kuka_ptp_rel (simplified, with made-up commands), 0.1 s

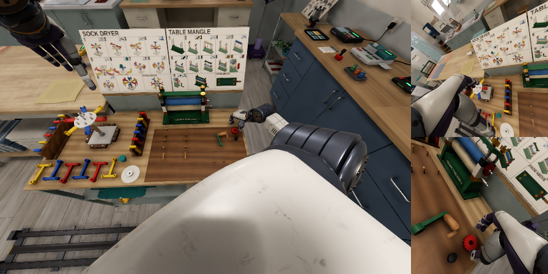R joints -31 38 26 109 46 -53 -1, 373 -485 52, 1 3 -100, 99 -11 1, 51, tips 15 14 125, 23 79 125, 7 80 125, -10 40 66, -22 39 59. L joints 105 18 -78 94 70 -96 73, 563 -5 477, 0 0 -100, -100 0 0, 96, tips 15 12 123, 21 -106 124, 4 -106 125, -13 -107 122, -28 -104 102. Torso joints 819. Base. Head -39 57. Camera 104 -44 691, 42 -34 -84, -63 -78 0

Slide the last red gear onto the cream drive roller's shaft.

R: PTP_REL {A1 0.06, A2 0.03, A3 -0.08, A4 0.08, A5 -0.49, A6 -0.18, A7 0.16}
